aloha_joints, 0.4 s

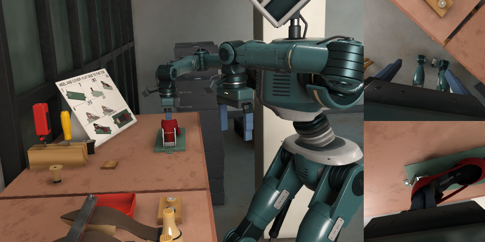R joints 83 87 -86 127 87 -87 -114, 331 -359 84, 1 0 -100, -44 -90 0, 8. L joints 111 46 -95 123 -72 91 -104, 354 153 190, -1 0 -100, 0 -100 0, 110. Torso joints 333. Base. Camera 941 1092 503, -40 -88 -25, -90 43 -5
[1.930, 0.808, -1.652, 2.144, -1.259, 1.589, -1.814, 1.00, 1.443, 1.512, -1.499, 2.217, 1.522, -1.524, -1.986, 0.07, 0.333, 0.000, 0.000, 0.000]

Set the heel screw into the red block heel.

[1.930, 0.809, -1.652, 2.144, -1.259, 1.589, -1.813, 1.00, 1.436, 1.513, -1.501, 2.217, 1.516, -1.516, -1.986, 0.16, 0.333, 0.000, 0.000, 0.000]
